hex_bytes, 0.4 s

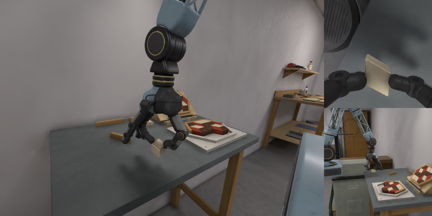R 4 216 409, -1 100 0, -89 -1 46, 30, tips 0 -28 158, 30 103 173, 0 25 160, -30 94 176. Base. Camera 295, 2 24 97, 100 -7 0

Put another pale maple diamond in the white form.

4556798038057F1372E688008008008007AA82B800800800800800800800800800
